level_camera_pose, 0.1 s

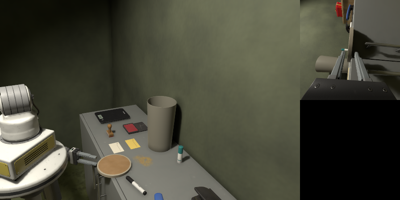R -263 777 1028, 95 0 -30, 0 100 0, 30. Camera 783, 1 38 92, 100 -3 0
R434694507595500470500600500030

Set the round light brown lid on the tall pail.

R436694507595500470500600500030
